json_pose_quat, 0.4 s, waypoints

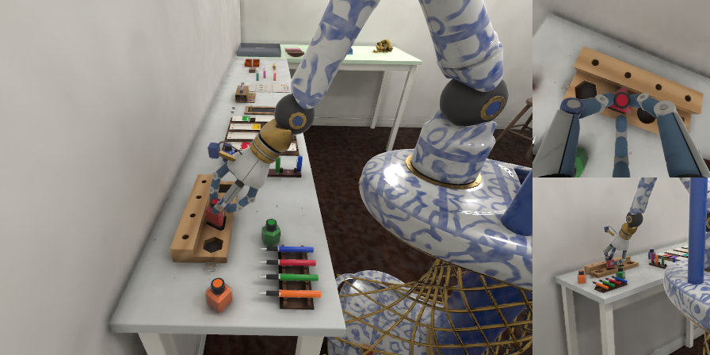R 488 302 72, 51 34 -79, 34 -92 -17, 29, tips 0 -19 146, 13 12 147, -26 16 146. Base. Camera 193 695 471, 35 -75 -56, -90 -43 2
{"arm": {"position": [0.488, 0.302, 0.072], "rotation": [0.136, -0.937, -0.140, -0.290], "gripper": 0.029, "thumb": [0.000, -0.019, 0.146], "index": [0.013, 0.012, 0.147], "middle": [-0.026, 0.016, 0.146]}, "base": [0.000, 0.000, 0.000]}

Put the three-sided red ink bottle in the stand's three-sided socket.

{"arm": {"position": [0.488, 0.302, 0.060], "rotation": [0.134, -0.937, -0.140, -0.290], "gripper": 0.015, "thumb": [0.000, -0.010, 0.141], "index": [0.004, -0.001, 0.141], "middle": [-0.027, 0.016, 0.147]}}
